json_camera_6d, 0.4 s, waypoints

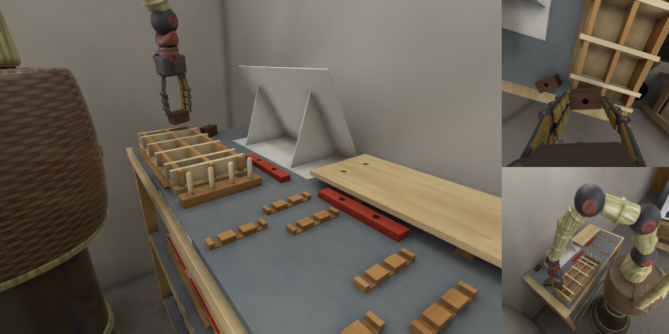R -265 -210 979, 1 88 48, -65 37 -67, 66. Base. Camera 321, -3 -92 -38
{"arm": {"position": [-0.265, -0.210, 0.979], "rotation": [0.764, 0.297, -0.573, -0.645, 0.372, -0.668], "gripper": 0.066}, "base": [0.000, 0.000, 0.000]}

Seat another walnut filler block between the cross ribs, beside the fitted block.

{"arm": {"position": [-0.327, -0.190, 0.935], "rotation": [0.556, 0.393, -0.732, -0.830, 0.306, -0.466], "gripper": 0.057}, "base": [0.000, 0.000, 0.000]}
